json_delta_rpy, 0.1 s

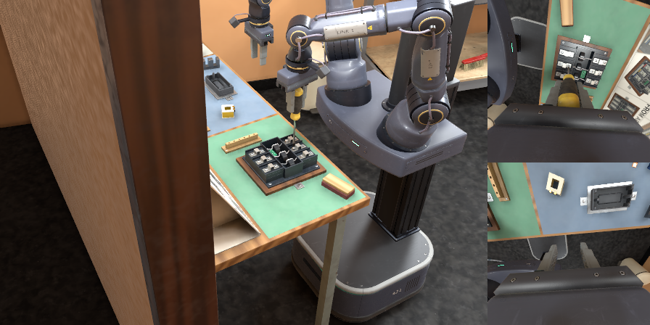R 339 -290 1028, 0 0 -100, 0 -100 0, 45. L 417 54 1067, -1 0 -100, 99 15 -1, 29. Base. Camera 1146 1092 1915, -36 -67 -64, -88 48 0

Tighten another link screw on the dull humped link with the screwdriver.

{"left": {"grip": 0.00}}
